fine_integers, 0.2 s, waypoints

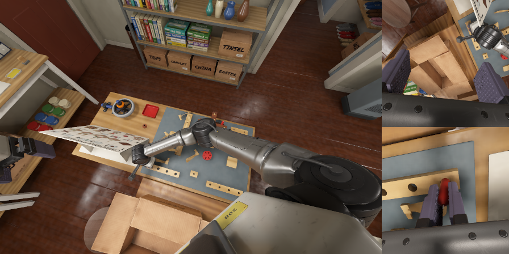R 412 126 60, -11 13 -98, 77 63 0, 13. L 475 287 502, 0 0 -100, 0 -100 0, 94. Base. Head -35 68. Camera 207 -33 834, 31 -22 -93, -57 -82 0
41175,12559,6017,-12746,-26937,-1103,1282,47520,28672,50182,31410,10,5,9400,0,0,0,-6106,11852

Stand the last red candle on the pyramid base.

41174,12559,7518,-12750,-26938,-1110,0,47520,28673,50185,31410,13,8,9400,-8,14,1,-6099,11851
